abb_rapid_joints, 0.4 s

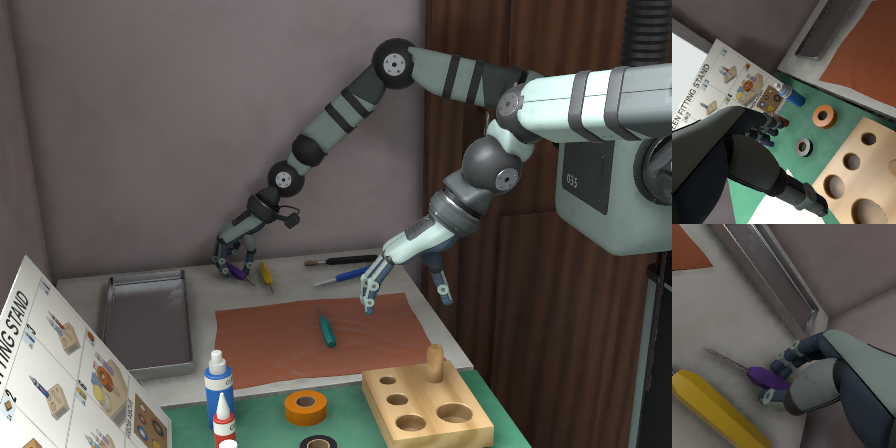R joints 112 23 0 72 -8 -1 -24, 646 -352 14, 6 -1 -100, 100 3 6, 21, tips 12 20 105, 20 53 105, 5 54 105, -9 34 56. L joints 141 47 51 127 56 7 -24, 467 194 187, 0 1 -100, -99 17 0, 81, tips 13 10 103, 18 -89 104, 3 -89 105, -11 -90 102. Torso joints 686. Base. Camera 740 1089 639, -19 -92 -35, -98 21 -2
T_ROB_R: MoveAbsJ [112.1,23.0,-0.3,72.4,-7.9,-0.6,-23.6], vmax, fine, tool0;
T_ROB_R: g_MoveTo 20.8;
T_ROB_R: Set_thumb [12.1,20.3,105.3];
T_ROB_R: Set_index [19.6,53.3,105.1];
T_ROB_R: Set_middle [5.3,54.0,105.1];
T_ROB_R: Set_ring [-8.6,33.5,55.7];
T_ROB_L: MoveAbsJ [140.8,47.3,51.3,127.4,56.3,7.1,-24.0], vmax, fine, tool0;
T_ROB_L: g_MoveTo 80.6;
T_ROB_L: Set_thumb [12.6,10.3,103.3];
T_ROB_L: Set_index [17.7,-89.0,104.3];
T_ROB_L: Set_middle [3.4,-89.5,105.3];
T_ROB_L: Set_ring [-10.6,-90.1,102.1];
Set_torso [686.2];
Set_base [0.0,0.0,0.0];

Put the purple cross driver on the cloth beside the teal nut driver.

T_ROB_R: MoveAbsJ [111.5,23.1,-0.2,72.2,-8.1,0.0,-23.8], vmax, fine, tool0;
T_ROB_R: g_MoveTo 0.0;
T_ROB_R: Set_thumb [14.1,38.3,99.9];
T_ROB_R: Set_index [18.7,45.9,103.0];
T_ROB_R: Set_middle [5.4,46.9,102.7];
T_ROB_R: Set_ring [-8.6,33.6,53.2];
T_ROB_L: MoveAbsJ [140.8,47.3,51.4,127.3,56.3,7.0,-24.0], vmax, fine, tool0;
Set_base [0.1,0.0,0.0];
